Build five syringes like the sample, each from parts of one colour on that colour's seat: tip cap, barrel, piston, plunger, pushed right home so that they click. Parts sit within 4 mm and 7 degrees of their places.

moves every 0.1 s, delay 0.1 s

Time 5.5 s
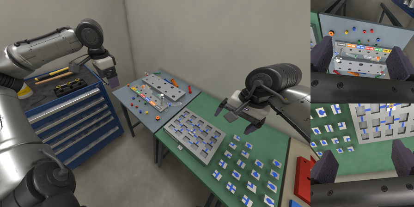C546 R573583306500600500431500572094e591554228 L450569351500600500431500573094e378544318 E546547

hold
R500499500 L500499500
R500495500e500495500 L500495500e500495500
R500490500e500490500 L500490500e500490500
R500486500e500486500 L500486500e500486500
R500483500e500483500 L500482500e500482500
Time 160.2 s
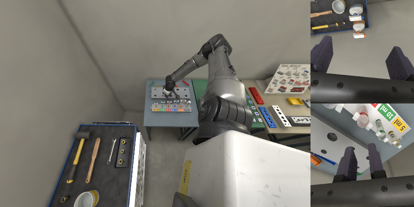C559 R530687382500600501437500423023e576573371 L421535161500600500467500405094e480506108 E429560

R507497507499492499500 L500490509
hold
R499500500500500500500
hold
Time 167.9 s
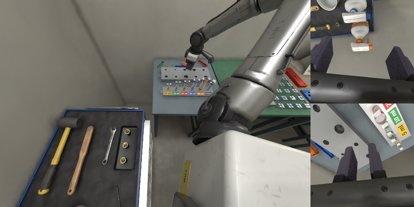C559 R557614386500600500449500414023e593511340 L421530166500600500467500405094e479502112 E429560

R500501501e503508494 L500512500e500512500
Re502507495 L500511500e500511500
R500501500e502506495 L500510500e500510500
Re502505496 L500509500e500508500
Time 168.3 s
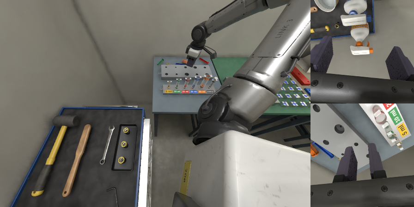C559 R557609386500600500449500414023e594509337 L421530166500600500467500405094e479502112 E429560

L500507500e500507500
L500506500e500505500
L500504500e500504500
hold
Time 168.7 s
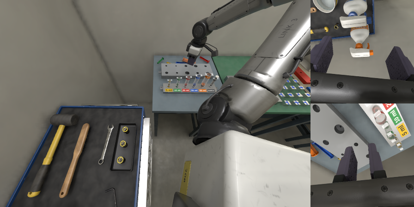C559 R557606386500600500449500414023e595508335 L421530166500600500467500405094e479502112 E429560

L500501500
hold
hold
hold
R506501506501501501512
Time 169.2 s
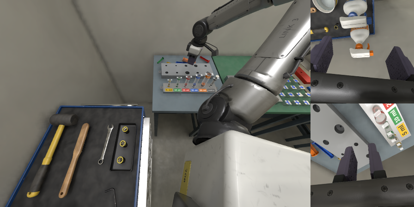C559 R557605386500600500449500414023e595508335 L421530166500600500467500405094e479502112 E429560

R513503513502502503500
R522509523504504506500
R530515531505506509500
R535520535506506509500
